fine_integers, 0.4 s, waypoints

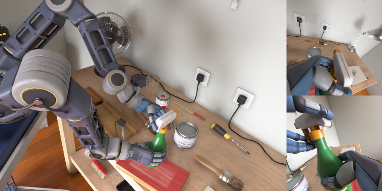R 791 -1 149, 67 64 -38, 71 -70 7, 44, tips 13 7 104, 17 64 105, 4 63 105, -11 62 102. L 795 3 257, 51 -77 -38, -67 -63 39, 71, tips 15 7 104, 17 -78 106, 3 -77 106, -10 -71 102. Camera 699 -515 752, 3 81 -59, 100 3 9
79140,-56,14890,-21358,-9505,-14842,4369,1325,716,10445,1719,6364,10518,426,6326,10528,-1070,6216,10195,79547,347,25695,20564,-5877,10811,7144,1489,690,10350,1719,-7772,10565,256,-7655,10570,-1038,-7129,10230

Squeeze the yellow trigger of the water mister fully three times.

79064,-107,15022,-21383,-9521,-14931,2915,1661,5421,8834,1690,3722,9638,472,4915,10040,-1043,5497,10054,79668,458,25680,20624,-5873,10872,5367,1403,222,10472,1735,-7377,10609,259,-7435,10576,-1035,-7125,10228
